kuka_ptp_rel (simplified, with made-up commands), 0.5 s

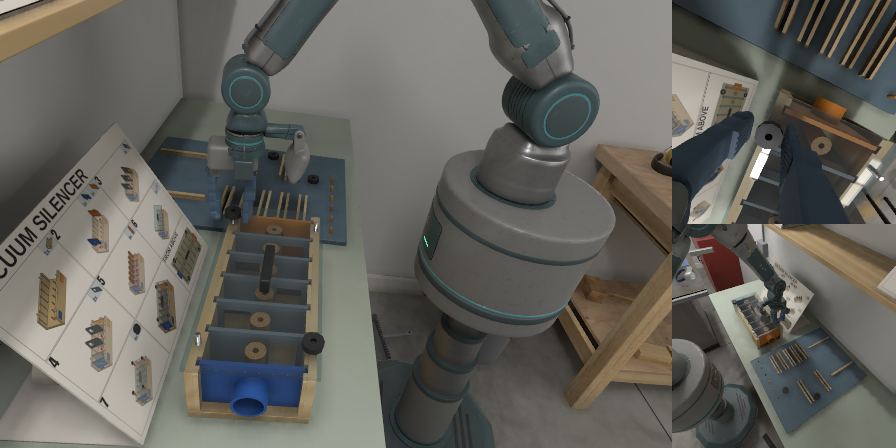R joints -16 41 106 0 33 -89, 546 153 127, 0 0 -100, -96 -26 0, 38. Torso joints 320. Base. Camera 353 820 621, 2 -81 -58, -98 -12 14

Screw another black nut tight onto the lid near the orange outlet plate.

PTP_REL {A1 1.18, A2 0.73, A3 -1.75, A4 -0.49, A5 0.80, A6 -58.03}
